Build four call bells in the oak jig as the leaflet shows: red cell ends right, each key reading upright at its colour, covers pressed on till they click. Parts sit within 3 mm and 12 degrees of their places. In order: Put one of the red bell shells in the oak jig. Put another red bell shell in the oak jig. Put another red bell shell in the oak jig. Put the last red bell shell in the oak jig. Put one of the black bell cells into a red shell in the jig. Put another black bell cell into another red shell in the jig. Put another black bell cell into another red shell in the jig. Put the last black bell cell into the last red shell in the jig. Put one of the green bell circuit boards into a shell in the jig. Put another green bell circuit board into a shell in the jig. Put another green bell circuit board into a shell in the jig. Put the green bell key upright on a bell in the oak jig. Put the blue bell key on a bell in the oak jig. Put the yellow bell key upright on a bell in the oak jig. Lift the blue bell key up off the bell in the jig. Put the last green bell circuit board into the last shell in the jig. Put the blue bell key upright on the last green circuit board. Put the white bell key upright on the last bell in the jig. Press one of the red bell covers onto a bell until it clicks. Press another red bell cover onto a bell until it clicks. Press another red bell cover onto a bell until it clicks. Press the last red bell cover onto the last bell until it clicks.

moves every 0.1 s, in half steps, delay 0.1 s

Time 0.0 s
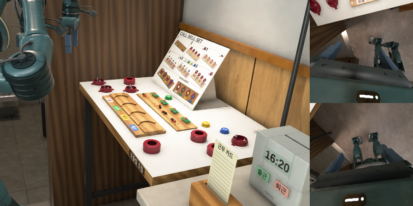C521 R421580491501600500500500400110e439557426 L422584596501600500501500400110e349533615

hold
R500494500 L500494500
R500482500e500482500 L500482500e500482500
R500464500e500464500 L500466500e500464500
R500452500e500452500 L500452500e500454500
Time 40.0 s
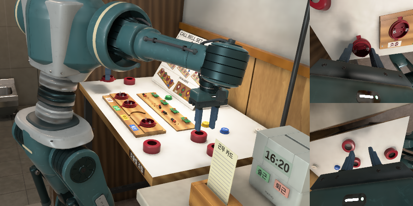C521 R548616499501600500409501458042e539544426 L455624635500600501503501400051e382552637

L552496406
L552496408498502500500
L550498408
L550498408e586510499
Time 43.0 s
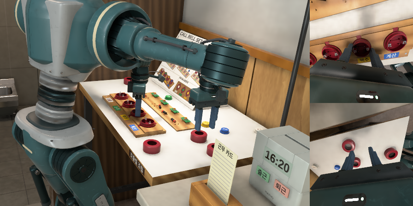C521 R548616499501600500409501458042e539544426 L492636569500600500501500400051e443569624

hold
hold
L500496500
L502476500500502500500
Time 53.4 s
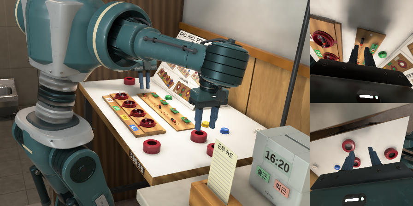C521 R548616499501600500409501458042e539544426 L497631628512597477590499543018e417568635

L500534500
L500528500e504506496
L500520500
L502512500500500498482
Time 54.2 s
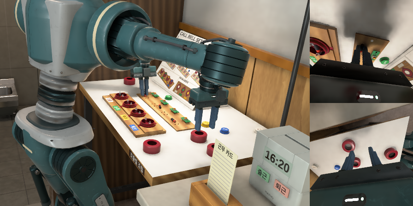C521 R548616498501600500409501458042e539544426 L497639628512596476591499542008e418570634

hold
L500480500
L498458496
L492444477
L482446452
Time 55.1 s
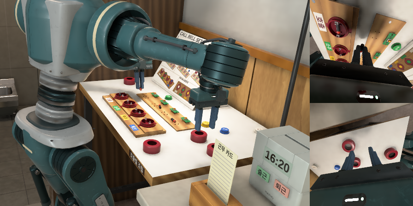C521 R548616499501600500409501458042e539544426 L491626611511597477591499542008e412566636

L467502415
L471508423
L477514438
L484516458500498500500
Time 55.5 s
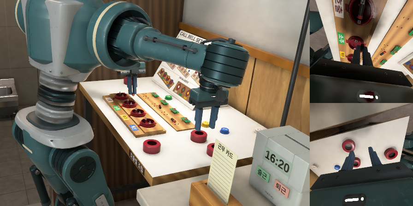C521 R548616499501600500409501458042e539544426 L484627594511597477591499542008e409568636

L490512475
L497506490
hold
L500500500
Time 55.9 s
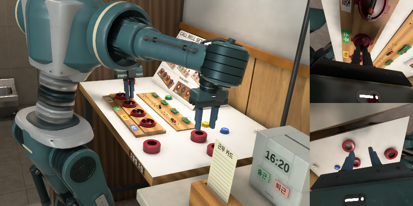C521 R548616499501600500409501458042e539544426 L482629590512597477590499543008e409570635

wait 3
L500516500
L500530500
L500532500498502500500e500506498
L500524500
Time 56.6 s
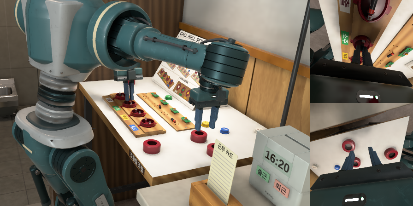C521 R548616499501600500409501458042e539544426 L482631590512597477590499543008e409571635

L502514500500500500500
L500508500
hold
hold
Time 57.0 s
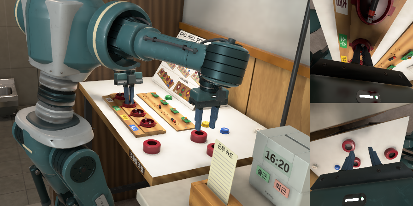C521 R548616499501600500409501458042e539544426 L483636589511597477591500542008e409572635

L500502500500500500514
L500502500500500500506
hold
hold
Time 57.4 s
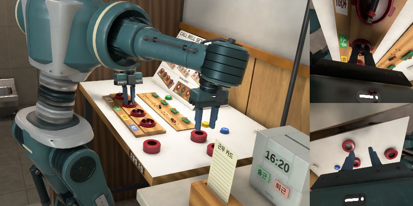C521 R548616499501600500409501458042e539544426 L483636590511597476591500542022e409572635

L500494500
L502472500
L508450497
L536452477
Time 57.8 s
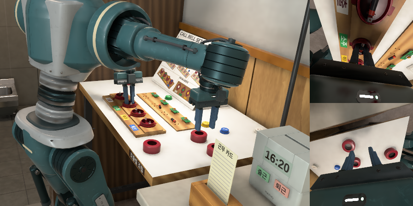C521 R548616499501600500409501458042e539544426 L483635589511597476591500543014e409571635

L568468460500498500504
L589486447
L593496446500496500500e605506465
L593500444e602502459
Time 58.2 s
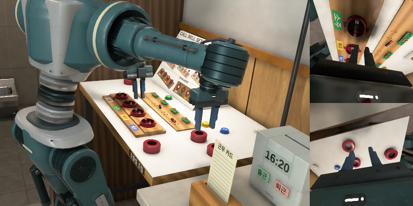C521 R548616499501600500409501458042e539544426 L495626582511597477590500543018e424571632

L593502444
L593508446500498498500
L589514449
L570518458500498498500
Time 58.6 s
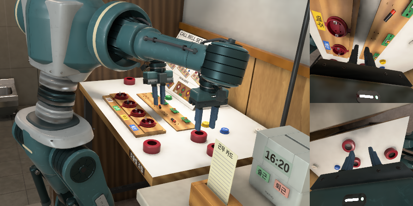C521 R548616499501600500409501458042e539544426 L515627570512597477589500545018e444572622

L551520470
L529516484
L512508495
L504502498
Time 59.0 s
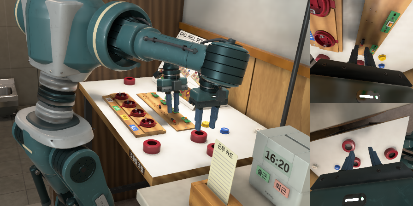C521 R548616499501600500409501458042e539544426 L527631563512597477589500546018e455574612

hold
L500500500
hold
hold
L500516500
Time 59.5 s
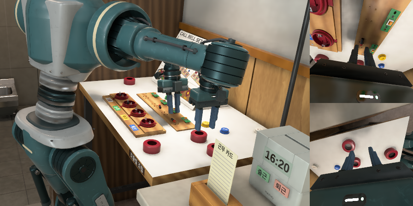C521 R548616499501600500409501458042e539544426 L527631563513596477589499546018e455574612

L500530500500502500500
L500532500
L500526500e503504494
L500520500
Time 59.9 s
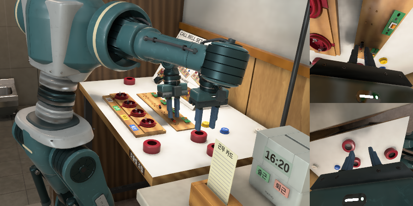C521 R548616499501600500409501458042e539544426 L527636563512596477589499545018e454576611

L502512500500502500482
L500508500
L500504500
hold
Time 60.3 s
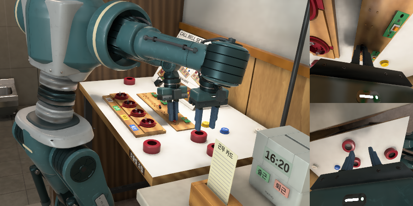C521 R548616499501600500409501458042e539544426 L527639563512597477590500544009e455577610

hold
L500478502
L494452501
L467442505
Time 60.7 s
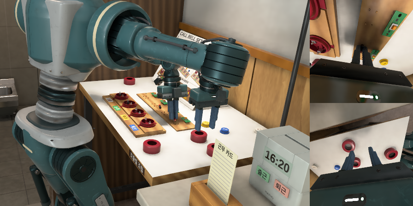C521 R548616499501600500409501458042e539544426 L527636563512597477590499544008e455576611

L437448509
L417464513500502500500
L402480514e435490555
L398496513500502502500
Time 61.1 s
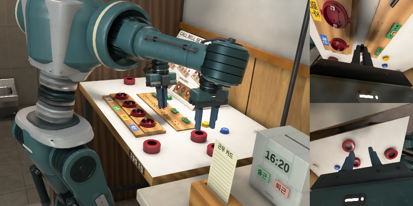C521 R548616499501600500409501458042e539544426 L516627565513597477590499544008e447573620

L404504514500502502500
L423514511
L443518507
L468514503
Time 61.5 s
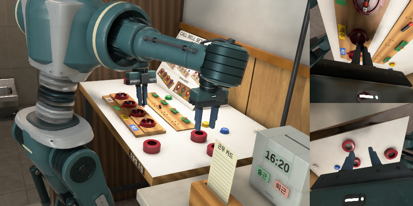C521 R548616499501600500409501458042e539544426 L495628568512597477590499543008e432573629

L488508503
L496504502
hold
hold
hold
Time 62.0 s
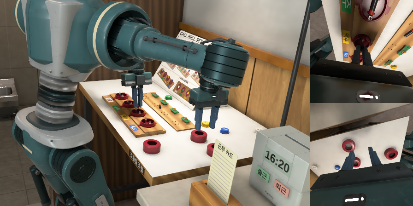C521 R548616499501600500409501458042e539544426 L492629568512597477590499543008e428574630

hold
L500516500
L500532500500502502500
L500532500
L500522500
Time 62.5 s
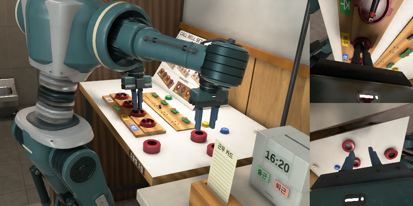C521 R548616499501600500409501458042e539544426 L492633569511597477591500542008e428575629

L500516500
L500508500
hold
hold
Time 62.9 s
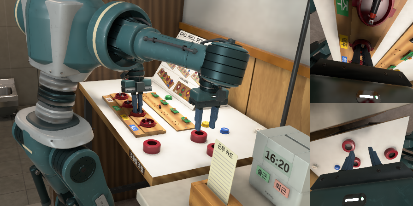C521 R548616499501600500409501458042e539544426 L492636568511597476591500542008e428577628

L500502502500500500514
L500502502500500500506
hold
hold
L498488502
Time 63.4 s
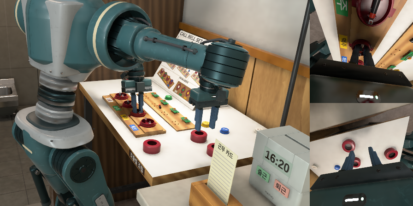C521 R548616498501600500409501458042e539544426 L492636568511596476591500542014e428577628

L498464502e505478506
L513452517502506500500e509466511
L535458541502518500500
L553472561500528500504
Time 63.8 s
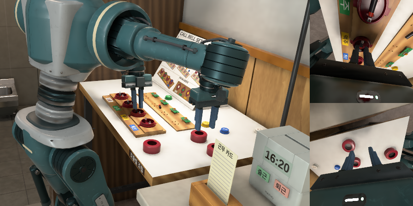C521 R548616499501600500409501458042e539544426 L492631569511597477591500541014e429573630

L560490571500532500500
L560504571500530500500
L560512571500526500500
L553516561500518500500
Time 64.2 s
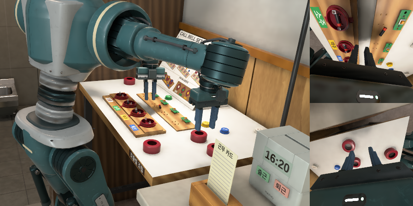C521 R548616499501600500409501458042e539544426 L505627584505597475598500520018e434569629

L538520547500510500500
L523518530500504498500
L513510515
L506504505
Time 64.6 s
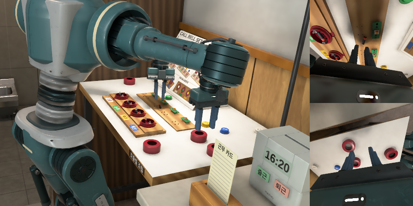C521 R548616499501600500409501458042e539544426 L514630595502597474599500511018e440570626

hold
hold
hold
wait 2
L500514500
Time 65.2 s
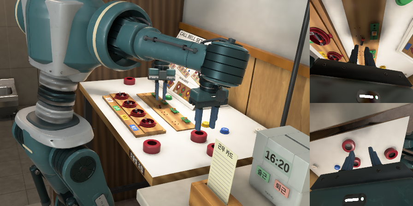C521 R548616499501600500409501458042e539544426 L515631596503597475599500511018e440570626

L500530500e502506496
L500534500
L502526500
L500520500
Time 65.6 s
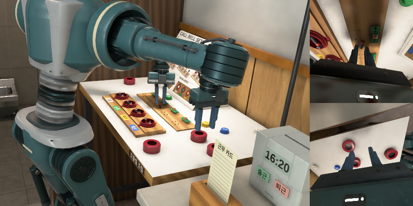C521 R548616499501600500409501458042e539544426 L515636596503597475599500511018e440571625

L500512500500500500482
L500508500
L500504500
hold
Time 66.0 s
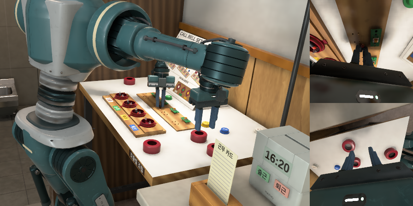C521 R548616499501600500409501458042e539544426 L515639596503597474599500511009e440573624

hold
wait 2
L500478500
L498452498502506498500
L497442486506528495500
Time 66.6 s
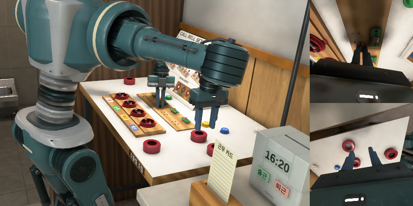C521 R548616499501600500409501458042e539544426 L515637596503597474599500511008e440572624

L494452473509550491500
L491472465513566491500
L489490465513572491500e518480496
L489498463513574491500
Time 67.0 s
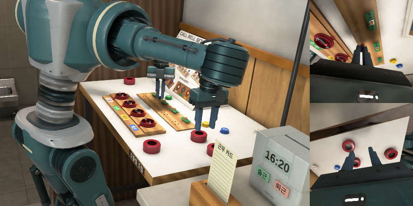C521 R548616499501600500409501458042e539544426 L513628591501598481597494478008e442567626

L491498463513572493500
L491498461512574495500
L491496461510574497500
L489496463510576499500
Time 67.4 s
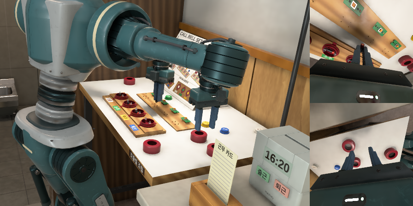C521 R548616499501600500409501458042e539544426 L511627583499600490570494429008e446564623

L489496463510574501500e530480482
L489498461510574503500
L491498463510574503500
L491496463510576505500
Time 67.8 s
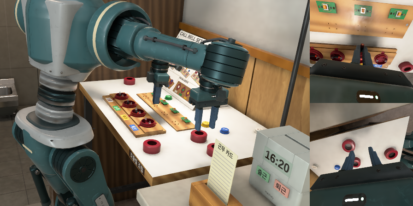C521 R548616499501600500409501458042e539544426 L509627574495600500521501402008e452561620

L489496463509574509500
L489496461507574511500
L489496461507574511500
L489496463507574513500e535482463
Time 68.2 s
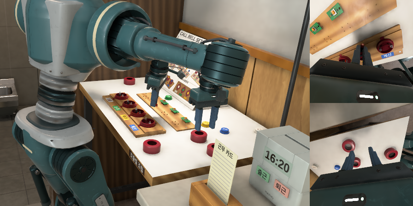C521 R548616499501600500409501458042e539544426 L507626566493599510465507407008e459559614

L489498461507574517500e533480463
L490502455505572516500
L488506451505564516500
L488514449503542512500
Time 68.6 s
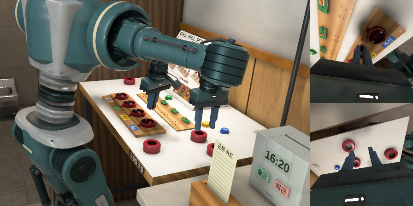C521 R548616499501600500409501458042e539544426 L504626558490597520421505439008e466556605

L488520453501520506500
L493516469
L497508486
hold
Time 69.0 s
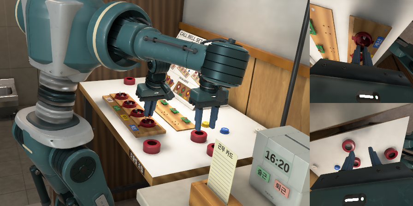C521 R548616498501600500409501458042e539544426 L502629548489596524410500457008e471558597

hold
L500500500500502500500
hold
hold
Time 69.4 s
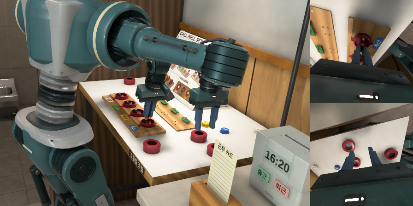C521 R548616499501600500409501458042e539544426 L502629548489596524410500457008e471558597

L500514500
L500530500
L500530500
L500522498
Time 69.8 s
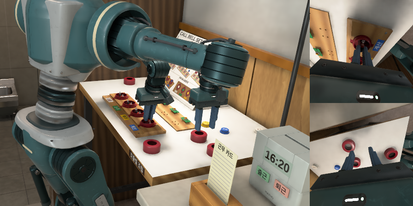C521 R548616499501600500409501458042e539544426 L502633548489596524409500457008e471560597

L500514498
L500508500
hold
hold
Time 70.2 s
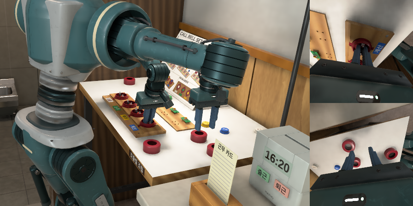C521 R548616499501600500409501458042e539544426 L502636548489596524409500458008e471562596

L500500500500500500515
L500500500500500500506
hold
hold
L500496500
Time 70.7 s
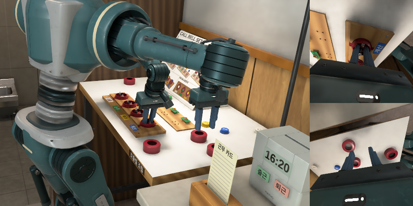C521 R548616499501600500409501458042e539544426 L502636548489597524409500458014e471562596

L502472500
L510450505498500498500
L541450518490500495500
L573466532485500493508e492478521
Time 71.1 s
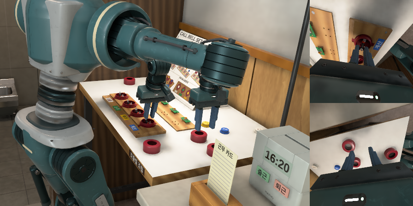C521 R548616498501600500409501458042e539544426 L504629548491597522409501458014e471559597

L593484542481502492500e493490515
L599496543479502490500e495504508
L599506545479500490500e498516498
L593512542483500490500e505518484
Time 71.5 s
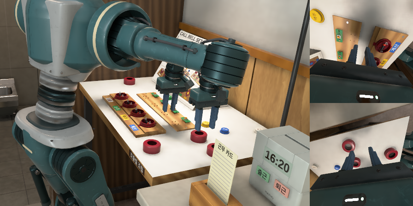C521 R548616499501600500409501458042e539544426 L524626557497600508409500458022e469557600

L577518535489500493500e512514473
L556522525
L531516513
L514508505
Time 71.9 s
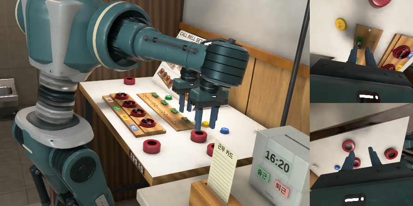C521 R548616499501600500409501458042e539544426 L539629564500600500409500458022e471560595

hold
hold
hold
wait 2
L500514500
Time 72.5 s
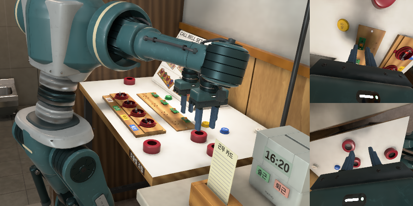C521 R548616499501600500409501458042e539544426 L539630564500600501409501458022e472561594

L500528500
L500532498
L500526500
L500518500
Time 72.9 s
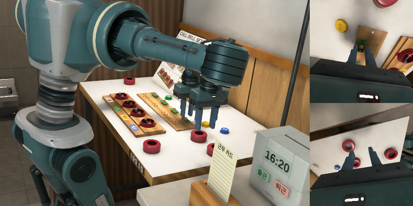C521 R548616499501600500409501458042e539544426 L540634564500600501409500458022e472563592

L500512500500498500484
L500508500
hold
L500502500
